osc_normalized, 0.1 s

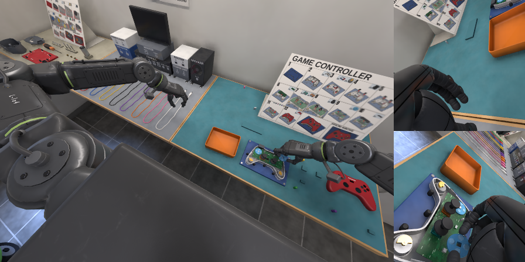R 436 -181 55, 0 0 -100, 10 99 0, 14, tips 14 20 90, 14 57 92, 5 37 59, -8 34 53, -17 33 47. L 430 303 123, 0 0 -100, -64 77 0, 25, tips 12 -20 105, 20 -58 105, 5 -58 105, -8 -34 55, -18 -33 50. Base. Head 29 59. Camera 113 33 566, 45 25 -86, 48 -88 0

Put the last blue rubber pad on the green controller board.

[-0.001, 0.000, -0.003, 0.017, 0.026, 0.001, 0.71, 0.000, 0.000, 0.000, 0.000, 0.000, 0.000, 0.000, 0.000, 0.000, 0.000, 0.000, 0.000, 0.000, 0.000, 0.000, 0.000, 0.000, 0.000, 0.000, 0.000, 0.000, 0.37, 0.000, 0.000, 0.000, 0.000, 0.000, 0.000, 0.000, 0.000, 0.000, 0.000, 0.000, 0.000, 0.000, 0.000, 0.000, 0.000, 0.000, 0.000, 0.000, 0.000]
